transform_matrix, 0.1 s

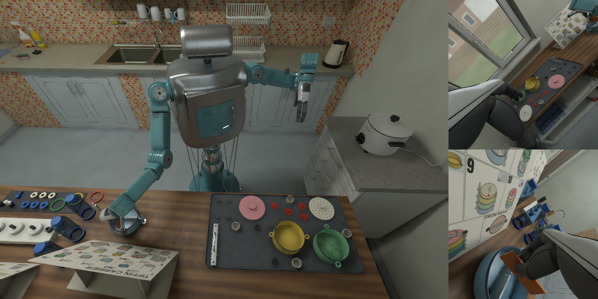R 358 -578 105, -22 10 -97, -39 -92 -1, 0, tips 15 39 124, 20 53 126, 4 54 125. L 320 340 401, 0 0 -100, -88 48 0, 96, tips 15 12 123, 21 -106 124, 4 -106 125. Base. Camera 897 -279 991, -62 26 -74, 39 92 0
right matrix: 0.895 -0.389 -0.219 0.358 -0.376 -0.921 0.100 -0.578 -0.241 -0.007 -0.971 0.105; gripper: 0.000; thumb: 0.015 0.039 0.124; index: 0.020 0.053 0.126; middle: 0.004 0.054 0.125
left matrix: -0.478 -0.878 -0.001 0.320 -0.878 0.478 0.002 0.340 -0.001 0.002 -1.000 0.401; gripper: 0.096; thumb: 0.015 0.012 0.123; index: 0.021 -0.106 0.124; middle: 0.004 -0.106 0.125
base: 0.000 0.000 0.000

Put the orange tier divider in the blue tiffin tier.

right matrix: 0.898 -0.385 -0.214 0.358 -0.373 -0.923 0.096 -0.577 -0.234 -0.007 -0.972 0.102; thumb: 0.016 0.055 0.118; index: 0.020 0.039 0.121; middle: 0.005 0.049 0.123
left matrix: -0.478 -0.878 -0.002 0.319 -0.878 0.478 0.002 0.340 -0.001 0.002 -1.000 0.401
